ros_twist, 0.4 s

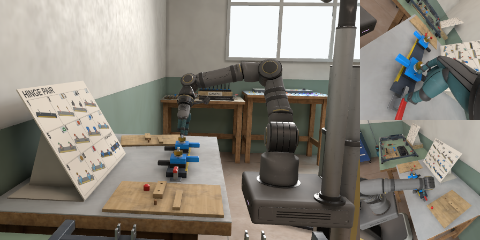R 404 -76 67, 3 1 -100, 21 98 2, 38, tips 12 2 104, 15 69 106, 6 36 62. Base. Camera 334 1144 327, 7 -98 -17, -100 -7 2

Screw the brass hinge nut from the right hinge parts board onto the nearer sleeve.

twist: {linear: {x: 0.000, y: 0.000, z: 0.000}, angular: {x: 0.00, y: 0.00, z: 0.00}}
gripper: {position: 0.050}
thumb: {thumb_x: 0.000, thumb_y: 0.000, thumb_z: 0.000}
index: {index_x: -0.006, index_y: 0.015, index_z: -0.007}
middle: {middle_x: 0.000, middle_y: 0.000, middle_z: 0.000}
cmd_vel: {linear: {x: 0.000, y: 0.000}, angular: {z: 0.000}}
